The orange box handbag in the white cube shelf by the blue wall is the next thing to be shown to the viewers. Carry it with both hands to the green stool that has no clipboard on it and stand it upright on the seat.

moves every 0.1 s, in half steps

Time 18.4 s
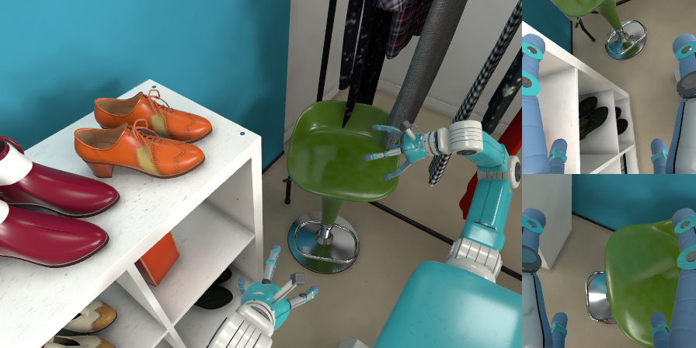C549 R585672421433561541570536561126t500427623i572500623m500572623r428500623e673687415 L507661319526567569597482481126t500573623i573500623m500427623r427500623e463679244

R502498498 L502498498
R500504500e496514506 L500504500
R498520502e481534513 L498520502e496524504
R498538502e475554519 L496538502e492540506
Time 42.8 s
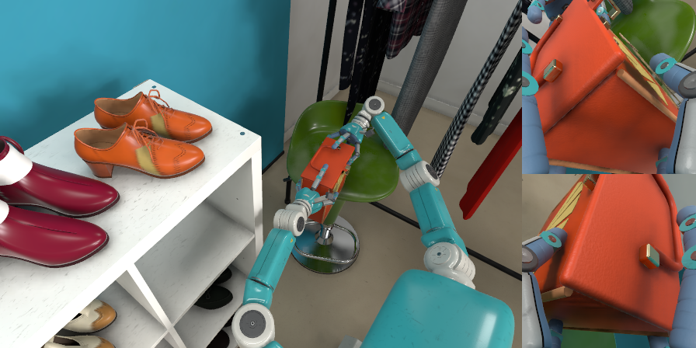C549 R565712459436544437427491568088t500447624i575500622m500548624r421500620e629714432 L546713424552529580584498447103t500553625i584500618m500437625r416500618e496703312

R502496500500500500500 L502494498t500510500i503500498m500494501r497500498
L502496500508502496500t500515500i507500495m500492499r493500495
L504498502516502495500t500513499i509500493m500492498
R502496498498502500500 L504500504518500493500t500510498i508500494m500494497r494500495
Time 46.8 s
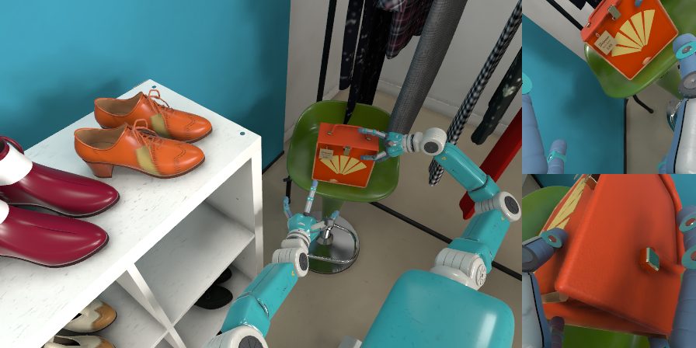C549 R595712469423548542543491590088t500447624i575500622m500548624r423500621e684721405 L535698394534521592594500465126t500573623i594500611m500427623r410500614e489657285

hold
Rt500516499m500478498
Rt500501500m500498500r501500500
Rt500499500m500501500r499500500
Rt500498500m500502500r499500500
Rt500498500m500502500r500500501
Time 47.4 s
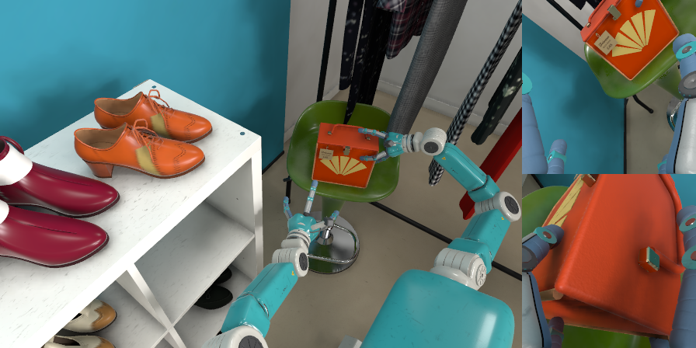C549 R595712469423548542543491590096t500443624i575500622m500552624r422500621e684721405 L535698394534521592594500465126t500573623i594500611m500427623r410500614e489657285

Rt500494500i505500498m500509500r496500498
Rt500484499i513500493m500520499r489500494
Rt500485499i514500492m500521498r486500491
Rt500491499i513500491m500513499
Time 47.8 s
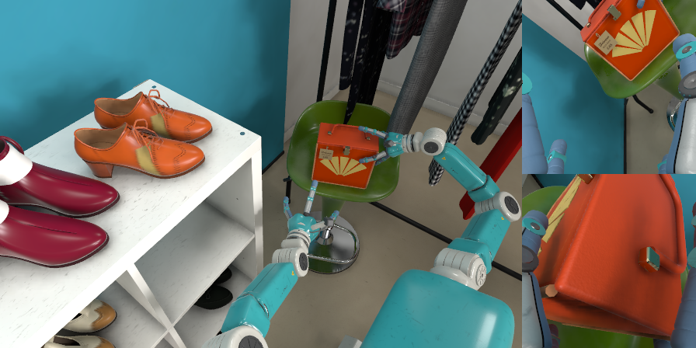C549 R595712469423548542543491590126t500428623i587500616m500572623r412500615e684721405 L535698394534521592594500465126t500573623i594500611m500427623r410500614e489657285

Ri509500493m500504500r492500493
Ri507500495r494500495
Ri505500496
Rm500499500
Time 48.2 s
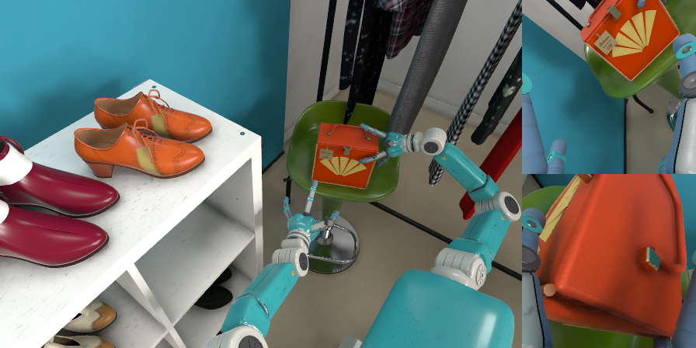C549 R595712469423548542543491590126t500428623i596500609m500573623r405500609e684721405 L535698394534521592594500465126t500573623i594500611m500427623r410500614e489657285

hold
Rr499500499
Ri502500498
Ri502500498
Ri502500498
Ri502500498
Ri504500496
R504496500
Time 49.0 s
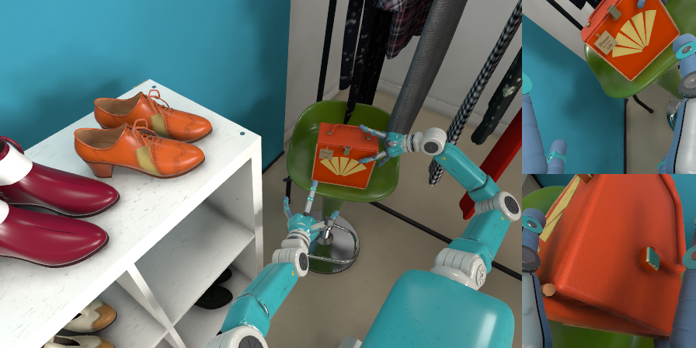C549 R595712469423548542543491590126t500428623i591500613m500573623r404500608e684721405 L535698394534521592594500465126t500573623i594500611m500427623r410500614e489657285

R508494498
R516492495
R526488491
R535484490
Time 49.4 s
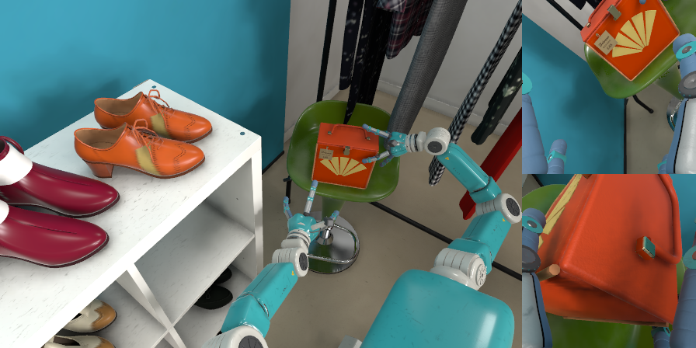C549 R598711468423548542543491590126t500428623i592500612m500573623r404500608e685722404 L535698394534521592594500465126t500573623i594500611m500427623r410500614e489657285

R541476488
R545468484
R543460476500502500500
R540452466498504500500
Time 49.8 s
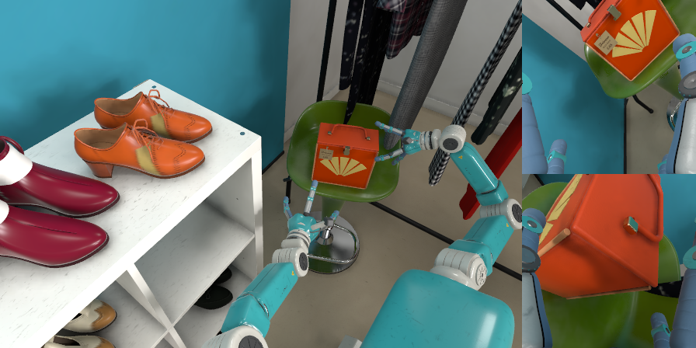C549 R607705465423548542544491590126t500428623i592500612m500573623r404500608e687723401 L535698394534521592594500465126t500573623i594500611m500427623r410500614e489657285

R532446454494506500500
R525444443492508498500
R519442437492510498500e512470491
R515442435492510498500
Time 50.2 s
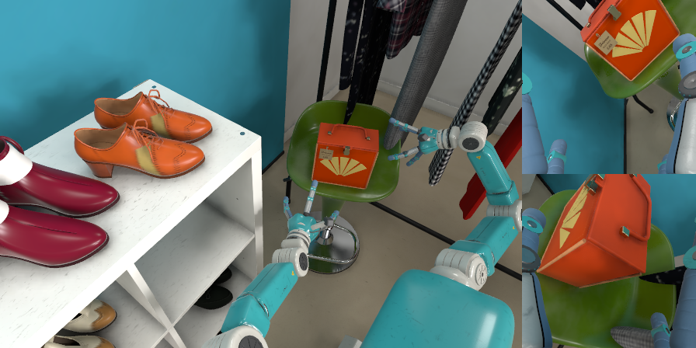C549 R613693453426551544549495587126t500428623i592500612m500573623r404500608e690719399 L535698394534521592594500465126t500573623i594500611m500427623r410500614e489657285

R513446439492510500500
R511456450492508500500
R508468464494506500500
R505482478
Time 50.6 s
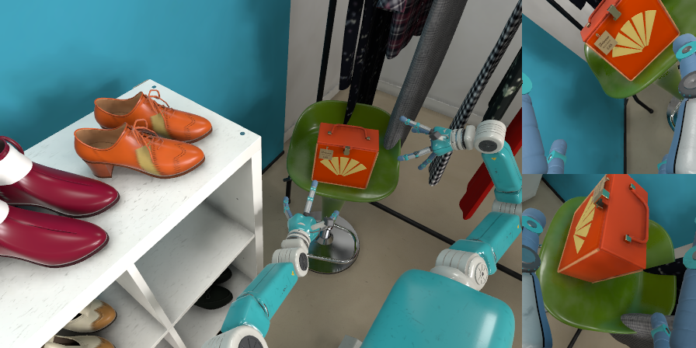C549 R615684443429554546554499584126t500428623i592500612m500573623r404500608e690714399 L535698394534521592594500465126t500573623i594500611m500427623r410500614e489657285

R503492490498502500500
R502496498
hold
hold
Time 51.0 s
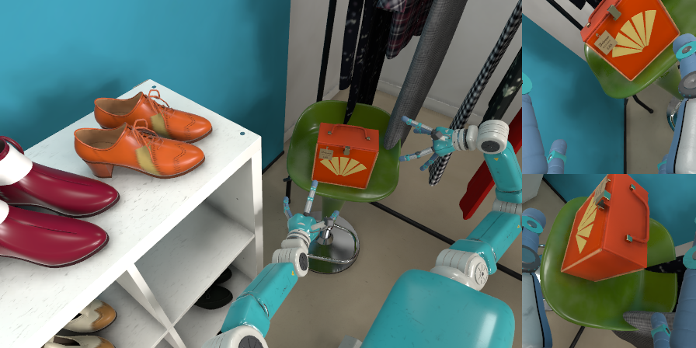C549 R615683441430554546555500584126t500428623i592500612m500573623r404500608e690713399 L535698394534521592594500465126t500573623i594500611m500427623r410500614e489657285

hold
hold
hold
hold
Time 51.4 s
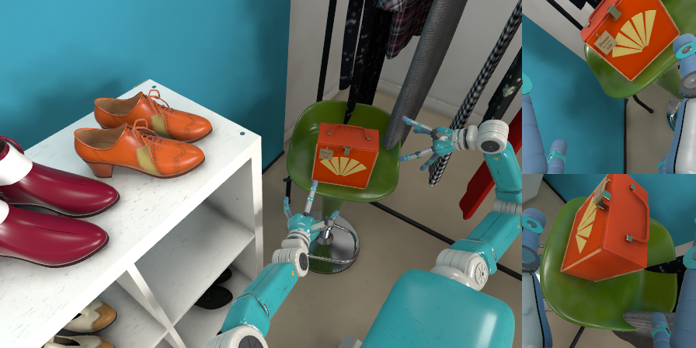C549 R615683442430554546555500584126t500428623i592500612m500573623r404500608e690713399 L535698394534521592594500465126t500573623i594500611m500427623r410500614e489657285

hold
hold
hold
hold
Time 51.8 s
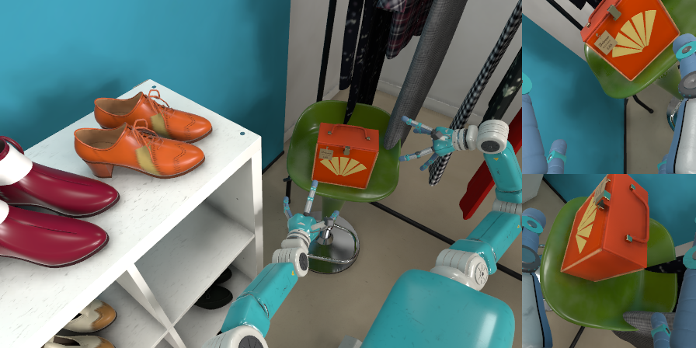C549 R615683442430554546555500584126t500428623i592500612m500573623r404500608e690713399 L535698394534521592594500465126t500573623i594500611m500427623r410500614e489657285

done
